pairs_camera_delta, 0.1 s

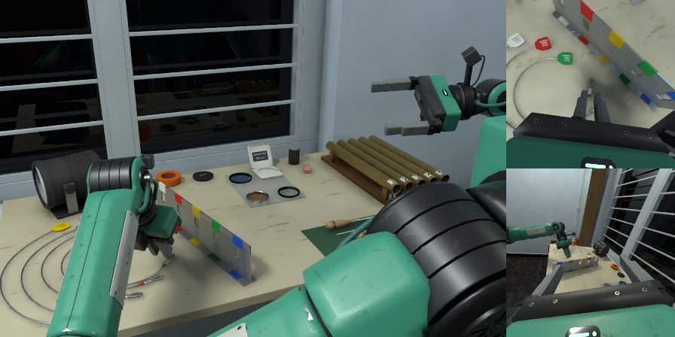R 243 -114 895, -100 7 2, -4 -74 68, 110. L -168 146 879, 15 61 78, 95 12 -27, 14. Camera 528, 0 -92 -40

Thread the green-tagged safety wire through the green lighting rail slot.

R: position x=+0 y=+0 z=+0 rotation rx=+0.0 ry=+0.0 rz=+0.1 | L: position x=+1 y=+4 z=+4 rotation rx=+0.2 ry=+0.0 rz=+0.0
